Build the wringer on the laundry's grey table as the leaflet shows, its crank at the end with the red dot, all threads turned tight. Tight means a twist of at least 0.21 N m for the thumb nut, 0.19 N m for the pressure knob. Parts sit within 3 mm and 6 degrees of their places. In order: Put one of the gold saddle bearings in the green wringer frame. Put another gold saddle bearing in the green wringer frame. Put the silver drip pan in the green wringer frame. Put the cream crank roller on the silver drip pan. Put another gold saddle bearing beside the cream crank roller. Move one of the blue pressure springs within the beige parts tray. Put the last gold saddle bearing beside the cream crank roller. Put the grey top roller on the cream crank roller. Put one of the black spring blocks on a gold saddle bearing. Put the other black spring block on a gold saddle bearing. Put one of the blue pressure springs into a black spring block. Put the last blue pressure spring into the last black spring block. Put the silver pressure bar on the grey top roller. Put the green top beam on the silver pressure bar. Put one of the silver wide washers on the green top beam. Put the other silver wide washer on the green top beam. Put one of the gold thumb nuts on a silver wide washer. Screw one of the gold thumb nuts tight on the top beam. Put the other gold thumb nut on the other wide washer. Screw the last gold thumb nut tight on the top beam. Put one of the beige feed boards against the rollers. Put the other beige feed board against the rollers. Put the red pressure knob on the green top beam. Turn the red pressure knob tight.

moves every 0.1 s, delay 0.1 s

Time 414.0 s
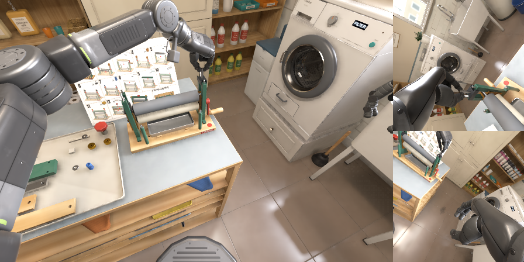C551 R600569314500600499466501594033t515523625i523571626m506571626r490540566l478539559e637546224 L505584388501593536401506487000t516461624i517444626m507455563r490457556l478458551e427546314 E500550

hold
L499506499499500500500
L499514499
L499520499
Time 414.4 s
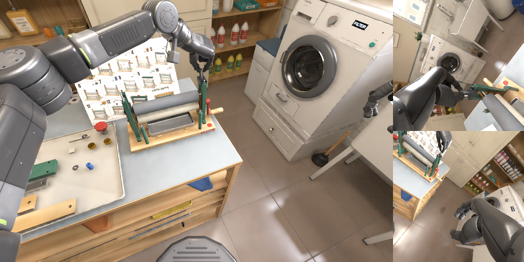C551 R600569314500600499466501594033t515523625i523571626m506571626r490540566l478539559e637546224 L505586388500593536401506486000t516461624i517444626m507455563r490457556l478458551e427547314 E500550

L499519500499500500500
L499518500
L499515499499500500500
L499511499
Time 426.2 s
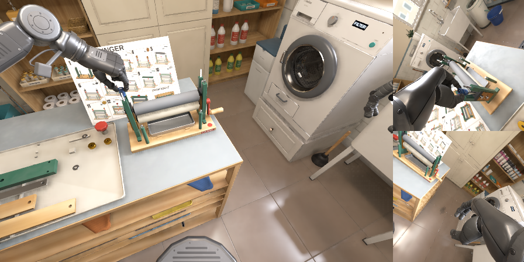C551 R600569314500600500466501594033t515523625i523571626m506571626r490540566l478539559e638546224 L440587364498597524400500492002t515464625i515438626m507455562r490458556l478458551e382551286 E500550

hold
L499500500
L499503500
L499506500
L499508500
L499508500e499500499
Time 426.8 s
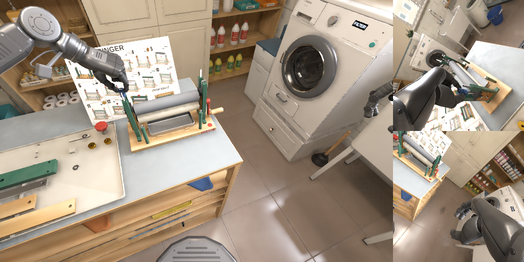C551 R600569314500600500466501594033t515523625i523571626m506571626r490540566l478539559e637546224 L440588364498597524400500492002t515464625i515438626m507455562r490458556l478458551e382552286 E500550

hold
L500501499
L500499499t502492497r499499499
hold
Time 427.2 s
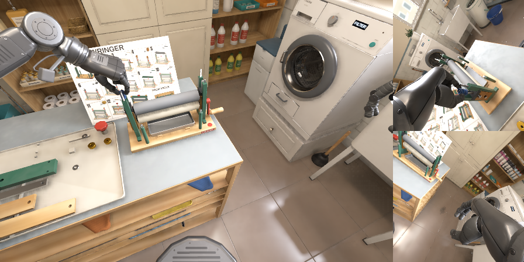C551 R600569314500600500466501594033t515523625i523571626m506571626r490540566l478539559e638546224 L440590364498597524400500492002t515464625i515438626m507455562r490458556l478458551e381552286 E500550

hold
hold
L500507500
L500515499501500501500
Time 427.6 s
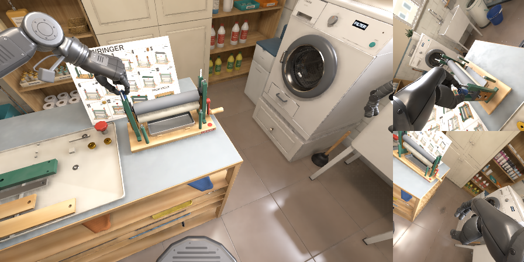C551 R600569314500600500466501594033t515523625i523571626m506571626r490540566l478539559e637546224 L440590364498597524400500492003t515464624i515438626m507455562r489457556l478458551e381552286 E500550

L500519499
L499516499
L499512500
L500508500
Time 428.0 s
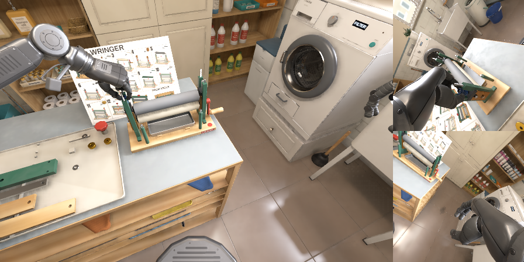C551 R600569314500600500466501594033t515523625i523571626m506571626r490540566l478539559e638546224 L440596363497597525400499492003t515464624i515438626m507455562r489457556l478458551e381554285 E500550

L500504500
hold
hold
Lt501494499i501506498
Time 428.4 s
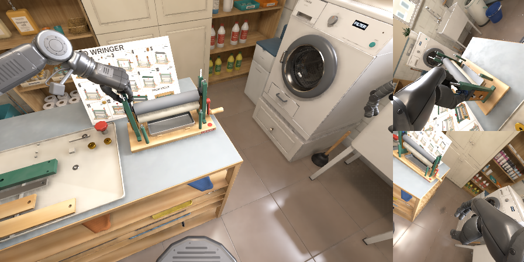C551 R600569314500600500466501594033t515523625i523571626m506571626r490540566l478539559e638546224 L440599364497597525400499492003t515464624i515438626m507455562r489457556l478458551e381555285 E500550

Lt500498499i500502499
Lt500501500i500499500
Li500498500
Lt500502500i500498500
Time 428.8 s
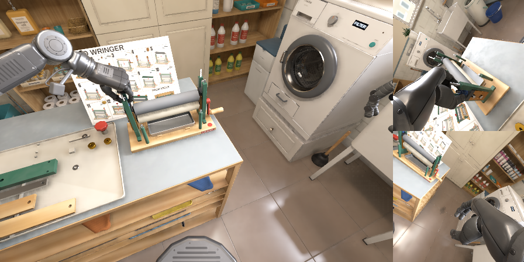C551 R600569314500600500466501594033t515523625i523571626m506571626r490540566l478539559e637546224 L440599364497597525400499492005t515466624i515436625m507455562r489457556l478458551e381555285 E500550

Lt500502500i500498500
Lt500503500i499497500
Lt500504500i500499500m500501504r500501504l500501503
Lm500501506
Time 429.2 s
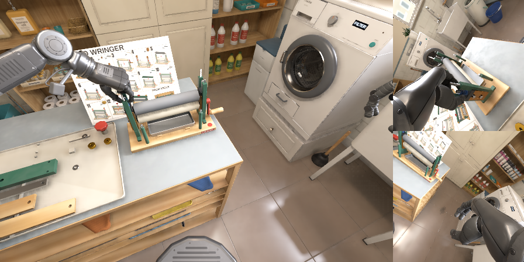C551 R600569314500600500466501594033t515523625i523571626m506571626r490540566l478539559e637546224 L440599364497597525400499492009t515469624i515434625m507456563r489457556l478458551e381555285 E500550

Lt500503500m499501509r500502507l501502506
Lr500500504l501501503
Lm499500505r500499503l500500503
Lr500500502l500500502
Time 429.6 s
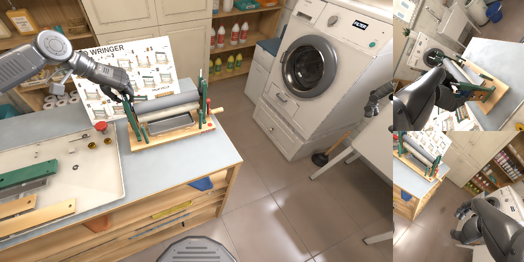C551 R600569314500600500466501594033t515523625i523571626m506571626r490540566l478539559e637546224 L440599364497597525400499492011t515472624i515434625m506457572r490459562l478460556e381555285 E500550

Lm500500502r500500502
hold
Lr500501501l501500501
Rt500499500i500502500m500499499
Rt500492502i499510502m499491495 Lr500501501
Rt500479502i496520502m499478478 Ll500501501
Rt500472499i494528499m500474459 Lr500500501
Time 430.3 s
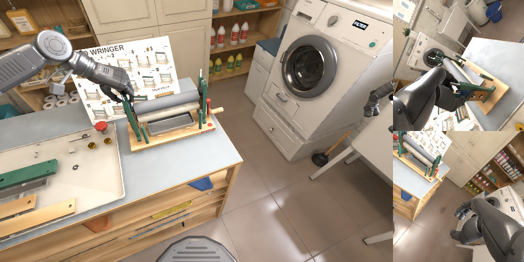C551 R600569314500600500466501594035t515521625i523574626m506568624r490540566l478539559e637546224 L440599364497597525400499492011t515472624i515434625m506457574r490459565l479460559e381555285 E500550

Rt500474496i493524496m500483460
Ri498515496m501495473
Ri497506498m501500488
hold
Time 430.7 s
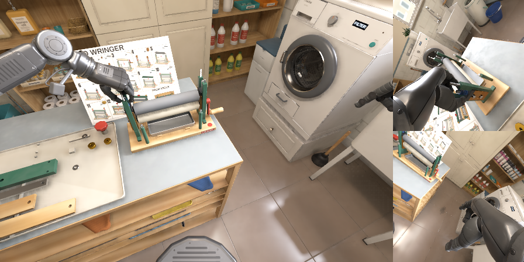C551 R600569314500600500466501594067t515491623i517604624m506543579r490540566l478539559e637546224 L440599364497597525400499492011t515472624i515434625m506457574r490460566l478461560e381555285 E500550

hold
hold
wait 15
R488497504500501499500t500508502i500498501 L499484499
R475495509501502498500t500514502i500493502 L499468499
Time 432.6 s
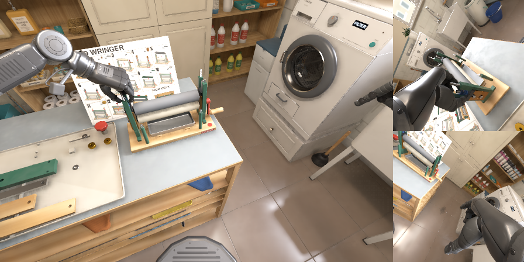C551 R600569314500600500466501594071t515488623i515606624m506543575r490540566l478539559e637546224 L440599364497597525400499492011t515472624i515434625m506457574r490460566l478461560e381555285 E500550

R459500515501502497500t500517502i500489502 L499451500e501480501
R451508518501503496500t500513500i500488501 L498449498500498500500e501478501
R447515520501503496500t500511500i500489500 L491457490499493500500e493482491
R447518520502504496500t500511500i500490500 L484471481497487499500e486488480
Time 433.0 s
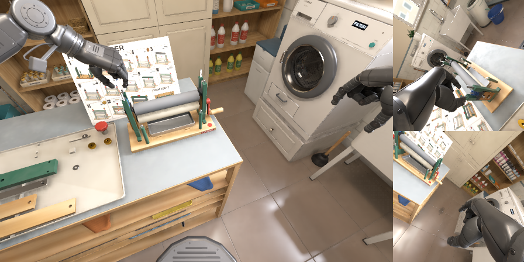C551 R585571320505600500469501595046t515506625i515592626m506543575r490540566l478539559e638550238 L440581363497597525400499490011t515472624i515434625m506457574r490460566l478461560e381549286 E500550

R448520519502504496500t500514500i500490500 L478484474496483499500
R447521518502503496500t500512500i500490500 L476490471496481499500
R449524518501503496500i500490500 L475494470496480499500
R451526518501503496500t500501500i500489500 L476495470496481498500
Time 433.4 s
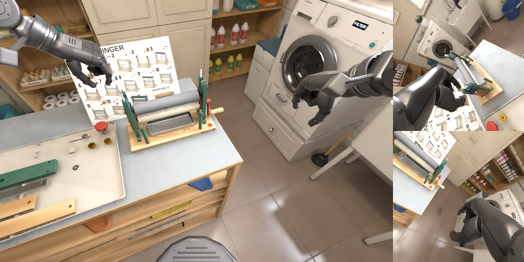C551 R565579327510599502474500597026t515521625i515580626m506543575r490540566l478539559e633557264 L431575353493598519405499468011t515472624i515434625m506457574r490460566l478461560e375546276 E500550

R453529518501503496500t500501500i500494500 L477495471496481498500
R454531517502503496500t500501499i500496499m500501500 L477495471496481498500
R455533516502503496500t501509498i501492498m500501498r500500499l501500499 L477495471496481497500
R456533516502503496500t500501500i500499500m500501500r500500501l501500500 L477495470496481497500
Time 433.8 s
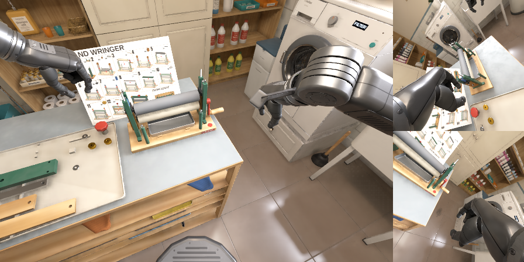C551 R545592335516599503479501598018t515524624i515570625m506544574r490540566l479539559e615567289 L421573340492599511419500442011t515472624i515434625m506457574r490460566l478461560e367547258 E500550

R457535516501503496500e458517533 L477495470496481497500
R458536516501503497500m500500501r500500501l500500501 L477494470497481497500
R459537515501503497500 L477494470497481497500
R461537514501503497500t500499500 L478494470497481497500
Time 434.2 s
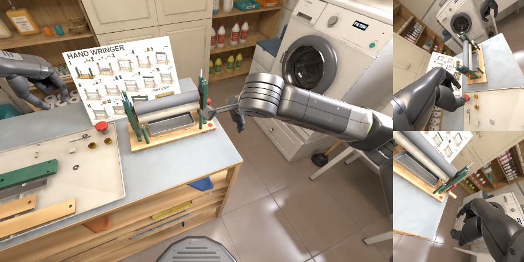C551 R530605341520598503483501598019t515524624i515571626m506544574r490540566l479539560e603572299 L413572330494600506434500425011t515472624i515434625m506457574r490460566l478461560e365548248 E500550

R466534513501502497500 L478495471497481497500
R473528511501502498500 L478495471497481497500
R485517506 L478495472498482497500
R495506502 L481495474498484497500
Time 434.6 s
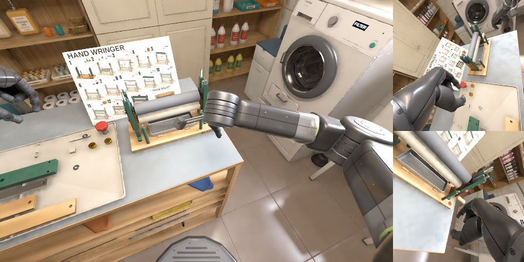C551 R517617346525597503486501599019t515523624i515571626m506544574r490540566l479539560e588579305 L404570318498600501456500410011t515472624i515434625m506457574r490460566l478461560e364551233 E500550

L489496483499490498500
hold
L501499500
hold
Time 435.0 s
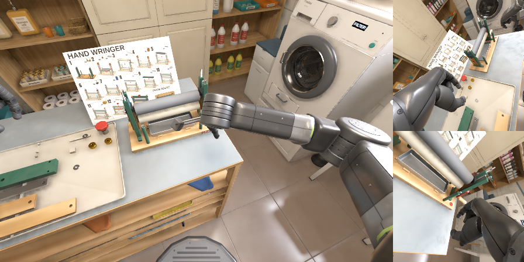C551 R517618347524597503486500599019t515523624i515571626m506544574r490540566l479539560e586580306 L400569313500600500467500406011t515472624i515434625m506457574r490460566l478461560e364553225 E500550

hold
hold
hold
R503499499 L502499499
L503499499
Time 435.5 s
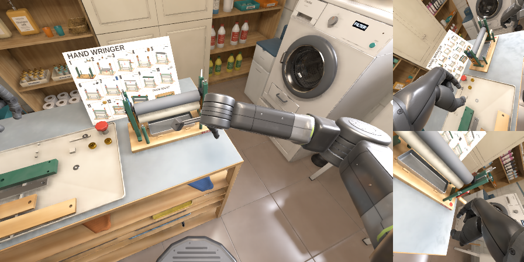C551 R517618347524597503486500599019t515523624i515571626m506544574r490540566l479539560e586580305 L400569313500600500466500406011t515472624i515434625m506457574r490460566l478461560e364553225 E500550

hold
hold
hold
hold
B499506506
